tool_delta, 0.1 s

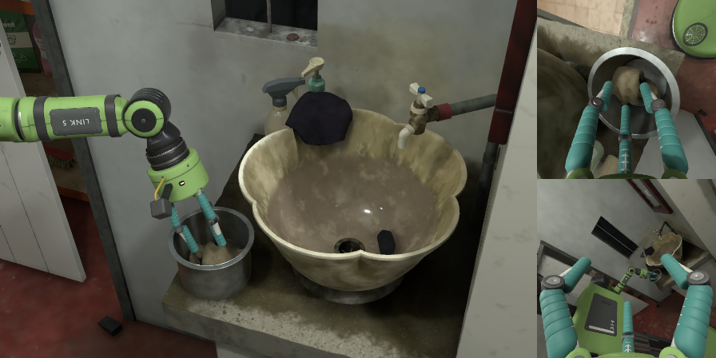R -167 295 217, 38 7 92, 87 32 -38, 102. L -131 818 779, 33 90 -29, -91 22 -36, 45. Camera 912, -3 67 75, 100 4 0

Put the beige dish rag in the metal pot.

R500500500 L517497457500500500500
